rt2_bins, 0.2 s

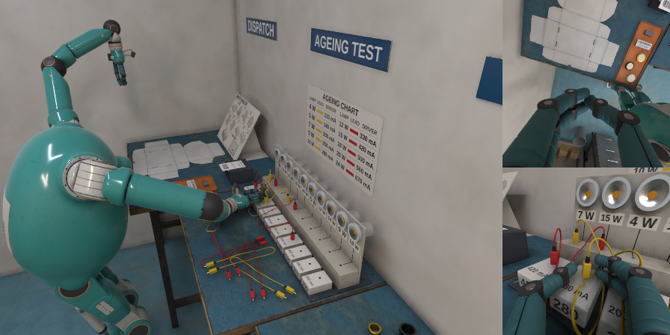R 663 -119 54, 98 19 -3, 19 -96 18, 25, tips 0 -22 145, 12 20 146, -12 21 146. L 330 511 467, 0 0 -100, 0 -100 0, 0, tips 0 6 145, 12 -3 146, -12 -3 146. Base. Camera -40 -1202 824, 47 76 -45, 84 -54 -3

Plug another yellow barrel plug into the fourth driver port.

0 123 127 130 128 128 128 205 128 128 128 128 128 128 128 128 128 128 128 128 128 128 128 254 128 128 128 128 128 128 128 128 128 128 128 128
